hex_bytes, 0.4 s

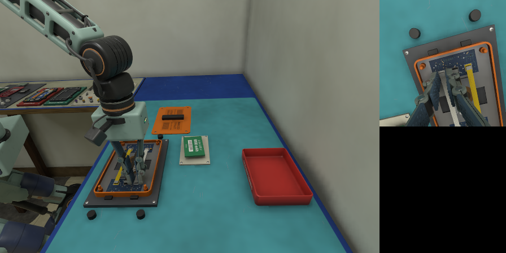R -148 364 386, 0 100 0, -100 0 3, 13. Base. Camera 400, -2 52 86, 100 4 0

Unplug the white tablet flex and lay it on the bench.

80480280C800800800FF7800800800
